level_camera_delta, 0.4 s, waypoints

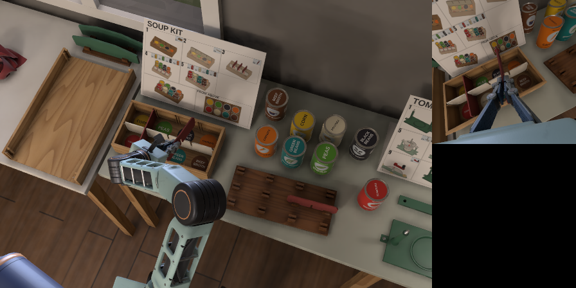R -215 1433 617, 38 74 55, 83 -1 -55, 3. Camera 1575, -5 92 40, 100 6 0

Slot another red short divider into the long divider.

R459507532501472501497
